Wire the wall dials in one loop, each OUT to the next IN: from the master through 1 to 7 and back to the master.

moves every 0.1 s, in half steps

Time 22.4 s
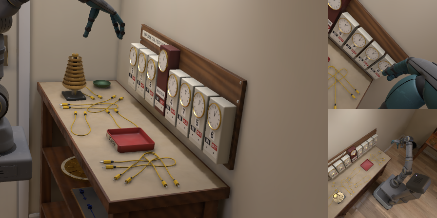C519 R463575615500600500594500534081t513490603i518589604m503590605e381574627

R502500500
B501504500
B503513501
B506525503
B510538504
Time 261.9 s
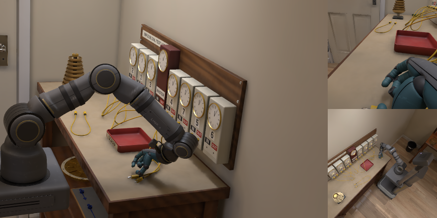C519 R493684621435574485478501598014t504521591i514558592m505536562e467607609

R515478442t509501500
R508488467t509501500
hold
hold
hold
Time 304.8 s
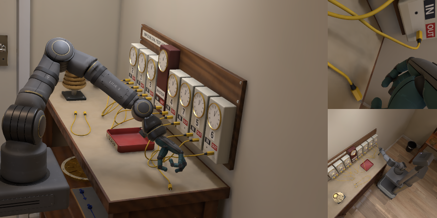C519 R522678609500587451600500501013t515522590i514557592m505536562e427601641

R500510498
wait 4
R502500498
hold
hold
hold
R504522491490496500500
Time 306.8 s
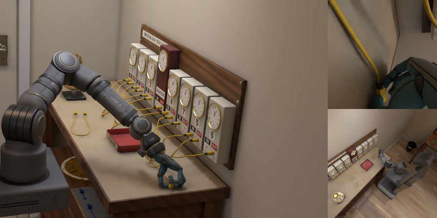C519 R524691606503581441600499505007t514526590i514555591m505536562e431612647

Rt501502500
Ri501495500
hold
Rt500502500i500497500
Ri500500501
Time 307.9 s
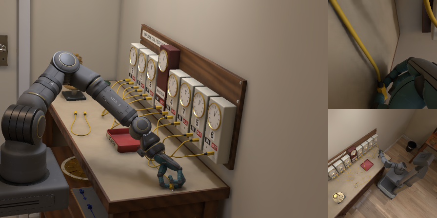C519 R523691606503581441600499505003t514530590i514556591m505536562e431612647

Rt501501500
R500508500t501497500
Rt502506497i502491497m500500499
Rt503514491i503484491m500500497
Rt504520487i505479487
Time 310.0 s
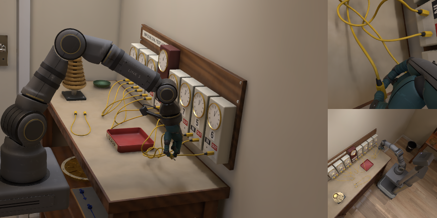C519 R521666613490587451553546572000t516532590i515552591m505538552e442584610

R520470538503420505500
R526478537512420490500
R533488532522420480500
R540498528536420470500
R543506522548420468500
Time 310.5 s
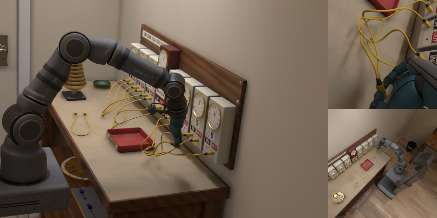C519 R527662621519590460509539592000t516532590i515552591m505538552e445584605

R547510519558422470500
R550512515565426475500
R556514516554444483500
R556514516
R542512514513488496500e544540502
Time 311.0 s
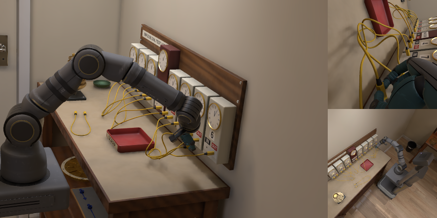C519 R539665627543589516463501593000t516532590i515552591m505538552e459592595

R523506508t502520485
Rt501516488i504483489
Rt500512492i503487492m500500499
Rt499509494i502490494
hold
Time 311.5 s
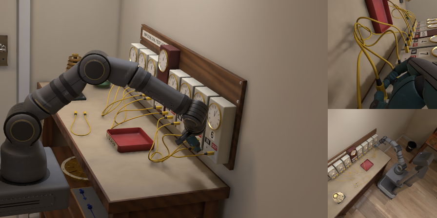C519 R542665629544588518462500592000t516532590i515552591m505538552e461595596

R504500501
R511498504
R517498507
R519498509
R515500507
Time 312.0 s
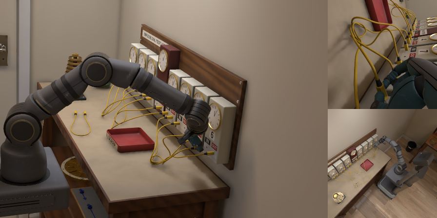C519 R544665629544588518462500592000t515532590i515552591m505538552e463597597

R513500504
R512500502500498498500
R514498501500494498500
R513498498m500500501
R508500499i502491495
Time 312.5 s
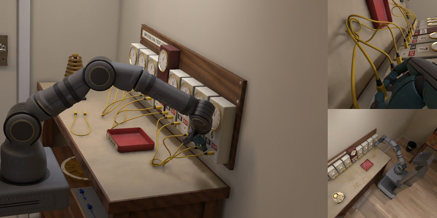C519 R547665630544588519460501592001t515532590i515552591m505538552e465600597

Ri502490495
Rt501512493i502488493
Rt502515491i503486491
Rt503517489i504484489
Rt503518488i504483488
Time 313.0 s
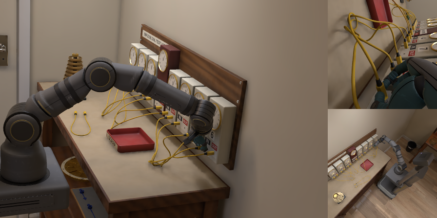C519 R547665630544588519459500591001t515532590i515552591m505538552e465600597

Rt503520487i504481487
R504500501502498500500t503521485i505480486
R506500499
R508500501500498500500
R512500502
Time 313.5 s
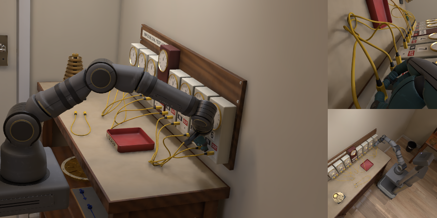C519 R548665630544588520458500591000t515532590i515552591m505538552e466601596

R512498502
R514498502
R516500501
R516500501
R514502501500500500500
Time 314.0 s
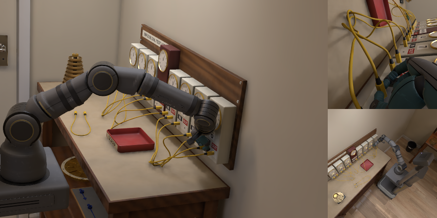C519 R550665631543588520458500591000t516532590i515552591m505538552e467603597

R514500501
R512500500
hold
hold
hold
R504500499t500514491i503485491
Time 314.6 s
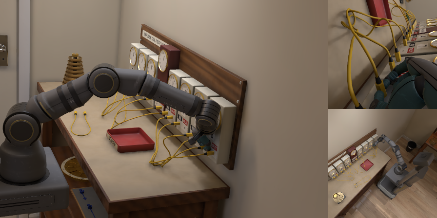C519 R550665631543588520457500590000t516532590i515552591m505538552e468604597

R498500498t500503498i501496498
Rt500499500i500501500
Rt500498500i499502500
Rt500497500i499502500
Rt500497500i499502500
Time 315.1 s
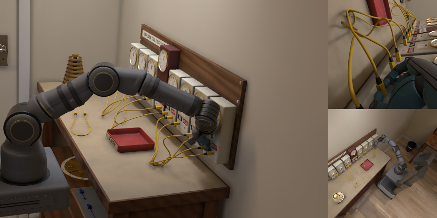C519 R550665631544588520458500591003t516531590i515554591m505538552e468603597

Rt499493501i499505500m500499502
Rt499493501m500500505
Ri500502500m500500505
Rt499495500i500499500m500500505
R498496498t498494500i500499500m500500504
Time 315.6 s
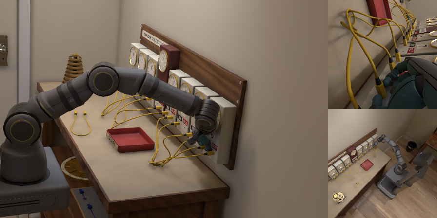C519 R550665631544588520458500591010t515525590i514558592m505538558e468603597

R489480492m500499504
R476458486500504502500t499494501m500499503
R448436486496518513500
R421428498491536527500t501500500m500500501
R405446540489550537500t501502500
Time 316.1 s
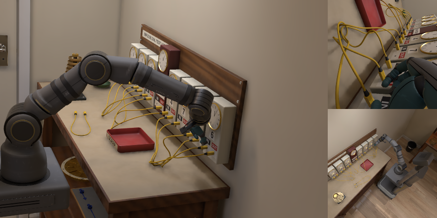C519 R545658629541590516463500593015t513519590i514557592m505536562e460593597

R402472580490558543500
R405492611494560546500
R407498621498560546500
R407498623504560545500
R407500623508560546500
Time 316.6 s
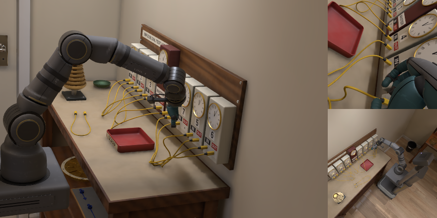C519 R521653650511599499510500600013t514521590i514557592m505537562e444583604

R407500623512560545500
R407500623514560545500
R407498623519562542500
R407500621523562541500
R407500621527562540500e458492519
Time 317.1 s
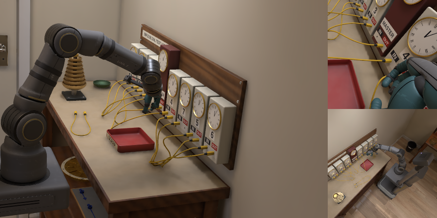C519 R500653677481597512552500585013t514521590i514557592m505537562e435581609

R405500621530560536500
R405500621532560534500
R405500619535560531500
R405500619538560527500
R405500621540560524500
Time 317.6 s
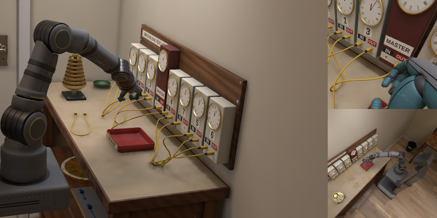C519 R479653705471584546584500554013t514521590i514557592m505537562e428580613

R408500617540558517500
R416500605538554515500
R442498571527538509500
R471496535
hold
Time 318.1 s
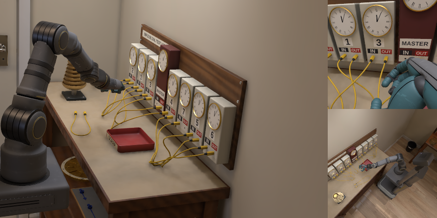C519 R463653725483567572597500523013t514521590i514557592m505537562e425582620

hold
hold
B500501500
B500509500
B500522500
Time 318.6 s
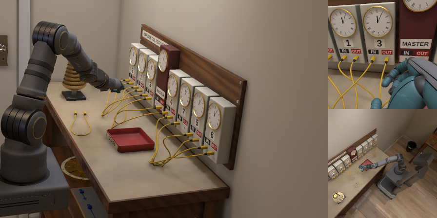C519 R463652726483567572597500522013t514521590i514557592m505537562e425582621

B500538501
B500550501
B500557501
B500557501
B500552501
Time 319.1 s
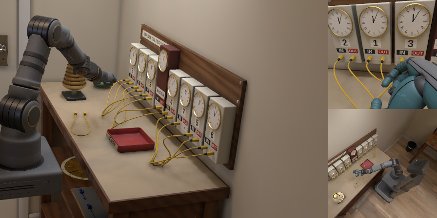C519 R452653750483567572597500523013t514521590i514557592m505537562e415582644

B500543501
B500530500
B500514500
hold
hold
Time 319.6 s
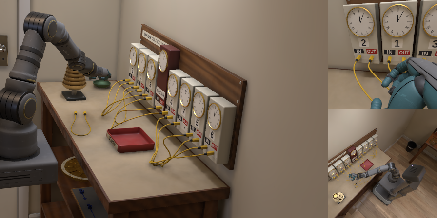C519 R447652762483567572597500523013t514521590i514557592m505537562e410582657

hold
hold
hold
hold
R473534483
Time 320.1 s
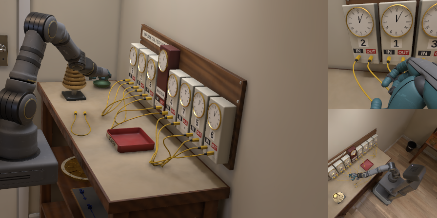C519 R447653762483567572597500523013t514521590i514557592m505537562e410582657

R441570469
R406590457
R391586450
R381572448
R385562449500502500500
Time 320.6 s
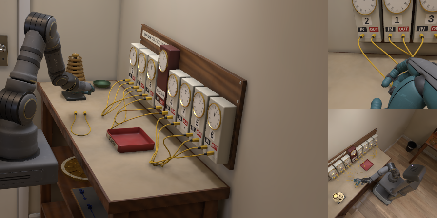C519 R429669754483567572597500523013t514521590i514557592m505537562e409583658

R419566463
R457572478
R487556492
R498530498
hold
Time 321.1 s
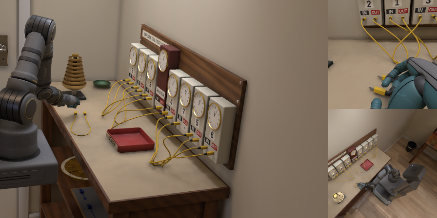C519 R418681749484567572598500522013t514521590i514557592m505537562e408587664

hold
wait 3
R504498499
hold
hold
hold
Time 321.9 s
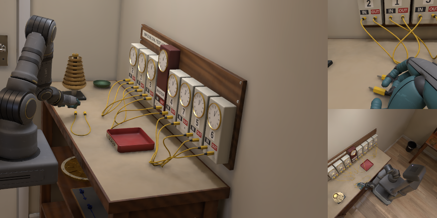C519 R418681749484567572598500522013t514521590i514557592m505537562e408587665

hold
R522512514502506500500i500499500
R537528529502514500500t500505498i501495498m500500499
R543542532500516500500t500501500i500499500m500500501
R532546524500512500500t500505498i501495498m500500499
R520540512t500499501i500501501m500500501
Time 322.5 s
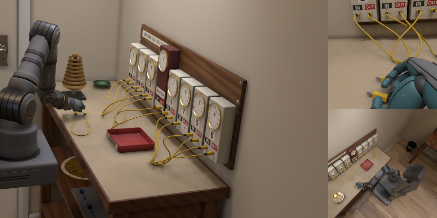C519 R424686754489567573599500515010t514524590i515555591m505537562e410593671

R509532504t500501501i500498501
R504522501500502500500t500502501i500497501
R502514500t500504501
R500512500t500504500i500495500
Rt500503500i500495500
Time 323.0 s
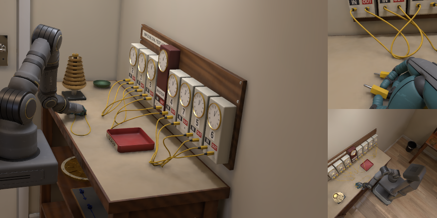C519 R426691755491567574599499513005t515527591i515551591m506536560e411596674

Rt500498500i500497500
Rt501507496i502493496m500500501
Rt501516491i503486490m500500499
Rt503522485i505481484m500500498
Rt502521487i503483487m500500498
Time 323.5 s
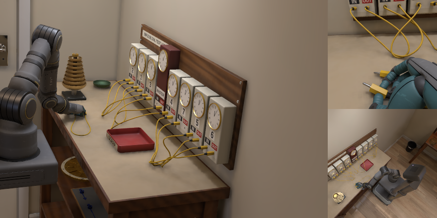C519 R426691755491567574599500513001t515528589i516547590m506537558e411596674

Rt503522487i504482488m500500498
Rm500500498
Rm500500498
Ri504481487m500500498
hold
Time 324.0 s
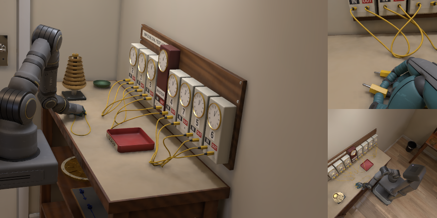C519 R426691755491567574599499513000t516529589i516547590m506537554e411596674

hold
R500490500
R500470500500502500500
R500436500500512500500
R507410497498528500500t502518489i503484488m500501499
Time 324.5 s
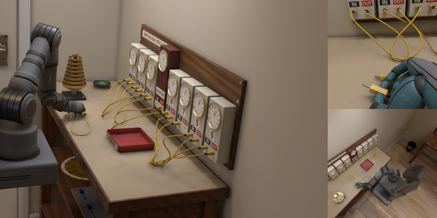C519 R426689755491567574599500512000t515529590i516547591m506537554e410594672

R541402489496546501500t502514493i503487492m500501498
R581412480494560501500t502510495i502490494
R621436469493568503500t502513493i502488493
R645456463491572503500t503516491i503487491
R654468459491574503500t503515491
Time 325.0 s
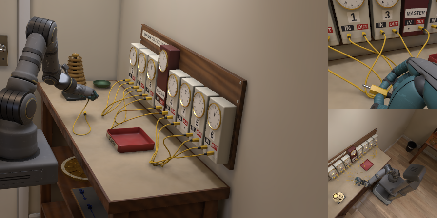C519 R444671751522570568595500469001t514529590i516547591m506538552e409588666

R655472453493574505500t503513493i502489493
R649470438493574505500t502510495i501492495
R638468421495574505500m500500501
R624464400495574505500
R613466394495572505500t502511494i502490495
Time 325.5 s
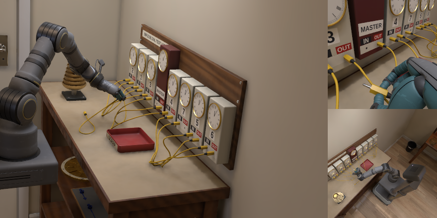C519 R476664736551574544565500424001t514529590i515547591m506538552e417593668

R610482420495560505500
R609504459497544504500
R595518493498524502500
R574522509500510500500t503513493i501488493
R543514510t504516491i502486491
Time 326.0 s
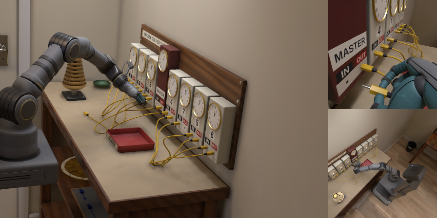C519 R496664726559577525539500408001t514529590i517547591m506538553e427602672

Rt504518489i502485489
R506500501t504517490
Rt503513493i502489493m500500499
Rt502510496i501492496
hold
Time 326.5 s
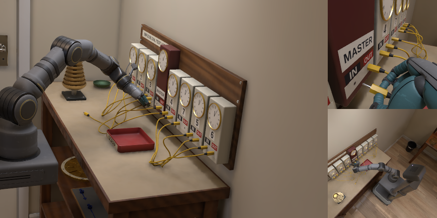C519 R500665728560576525539500408001t515529590i516547591m506538552e428604673

Rt502510495
hold
R498500498
hold
hold
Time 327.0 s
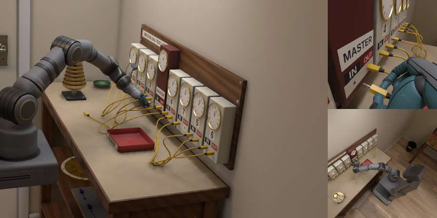C519 R500665728560576525539500408002t515528590i516547591m506538552e428604673

hold
R508502499
R512506502
R518510503
R518510501
R516506501
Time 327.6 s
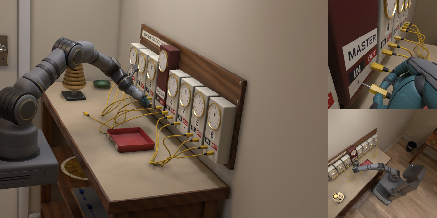C519 R502667728560576525539500408002t515528590i516547591m506538552e429606674

R512502500
R510500502
R508498501
R508492503500502502500
R506486503499502504500
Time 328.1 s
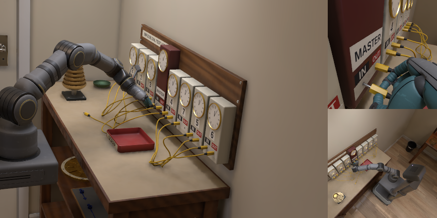C519 R504667729560576525539500408002t515528590i516547591m506538552e430608675

hold
Rt502512494i502491495m500500501
Rt502514492i502489493
Rt503516490i503486491
Rt503518489i502484489
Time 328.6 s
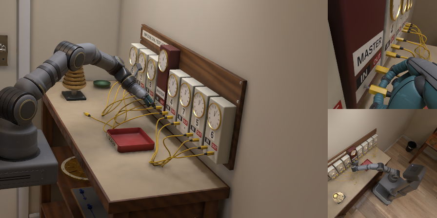C519 R504666729558578524538500407001t515529590i517547591m506538553e430609675

Rt504520487i503482487
Rt504521487
R502498498500502500500t504518489i504484489
R504496501500506500500t503516490i503485490
R508496503500508500500t504518488i504483488
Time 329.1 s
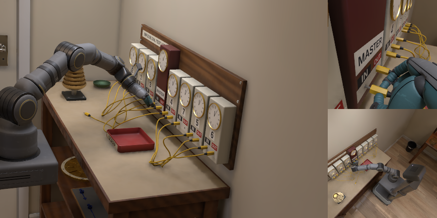C519 R504666729559578523537500407001t515529590i516547591m506538553e430609675

R511498506t504520487i504482487
R513498504500504500500t504521486i504481486
R513500504
R513498504
R513498504
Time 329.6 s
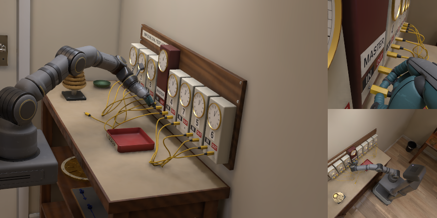C519 R505666730559578521534500406001t514530590i516548591m506538553e431614677

R515498505
R517498505
R517498507
Rt505520487i505480485
hold
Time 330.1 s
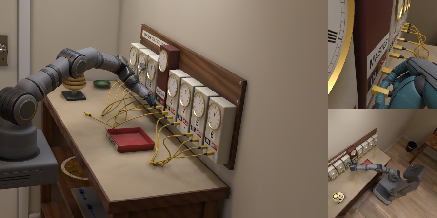C519 R507666731559578521533500406000t513530589i515548591m506538553e432616678

hold
hold
hold
hold
hold
